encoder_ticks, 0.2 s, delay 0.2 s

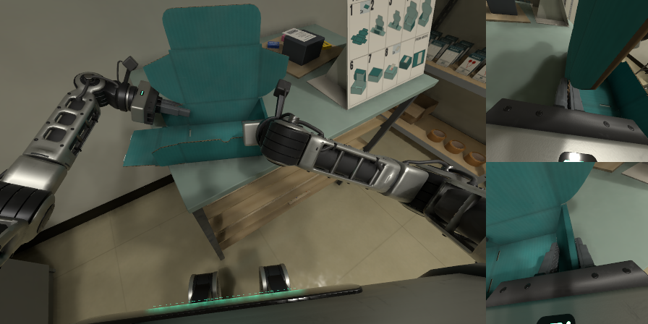R joints 41 31 -64 125 0 -91 67, 473 -92 49, 82 0 -57, 1 -100 0, 32. L joints 46 26 -29 63 -75 83 -78, 542 106 55, 0 -93 -37, -100 0 -1, 3. Torso joints 345. Base. Head -6 54. Camera 112 -8 388, 58 -6 -81, -10 -99 0
2516,2400,1321,3474,2049,1008,2816,32,2575,2345,1713,2770,1198,2987,1164,3,345,0,0,2048,1980,2663

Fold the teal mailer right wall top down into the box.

2522,2407,1369,3466,2177,974,2784,0,2572,2340,1717,2761,1207,2991,1153,0,345,0,0,2048,1980,2662
